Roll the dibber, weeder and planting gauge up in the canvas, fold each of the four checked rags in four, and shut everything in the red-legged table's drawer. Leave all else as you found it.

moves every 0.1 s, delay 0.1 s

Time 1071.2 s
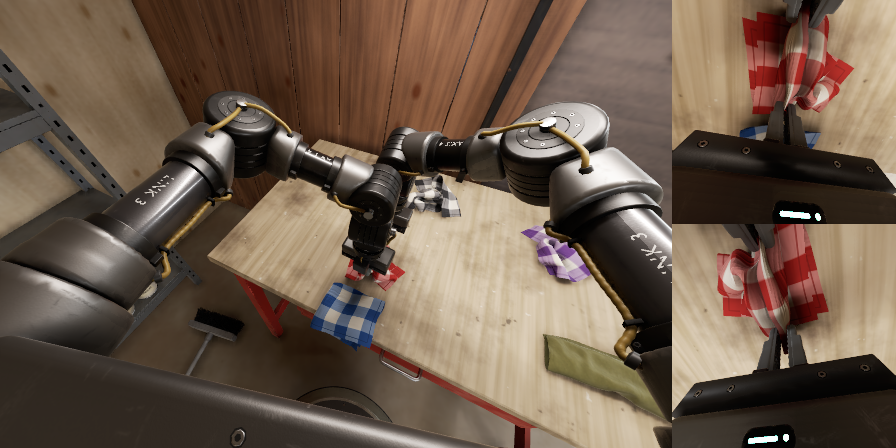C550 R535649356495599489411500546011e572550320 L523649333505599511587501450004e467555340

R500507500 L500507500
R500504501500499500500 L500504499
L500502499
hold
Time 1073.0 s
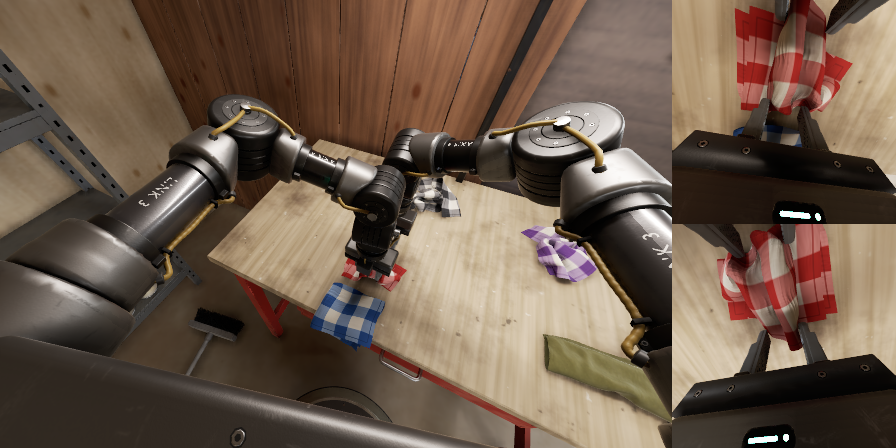C550 R538646355494599489413500549046e578546319 L525646332506599511587500451045e468552340

R505483496500509500504 L499483501500509500504
R504488495500512500500 L497488503499512500500
R504492494500515500504 L495493505499515501505
R504496494500517500500 L494496506500517500500
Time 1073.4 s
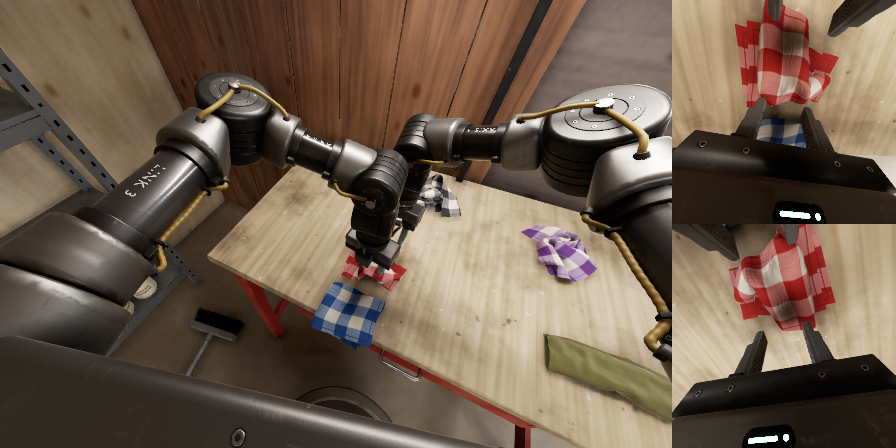C550 R540639353493599491421500562054e584543318 L524639333507599509579500438054e465547340

R505498494500518500505 L493497506500518500504
R505498493500518500500e513500497 L492498506500518500500
R504498493500518500504 L493498506500518500504
R504498494500518500500 L493498506500518500500
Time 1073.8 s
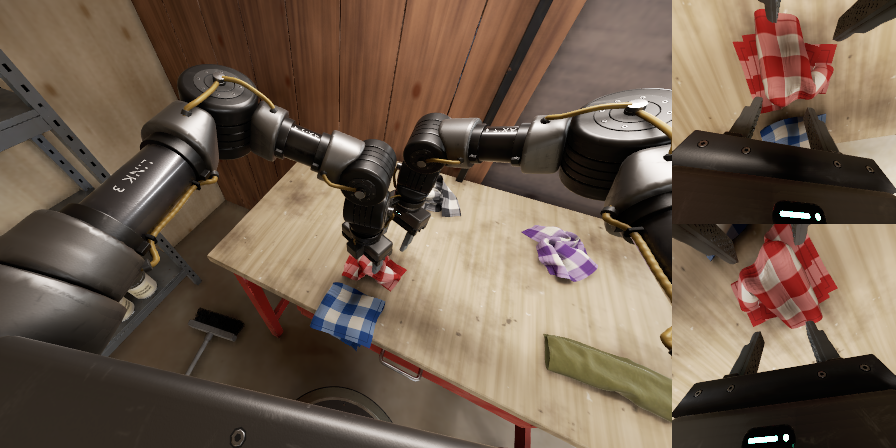C550 R542638350491599493439500580063e590543317 L522638335509599507560500420062e460545341

R504498493500518500504 L493498506500518500505
R504498493500518500500 L494498506500518500500
R503499493500518500500 L494498506500518500504e491493501
R503500493500518500500 L494499507500518500500e494492500
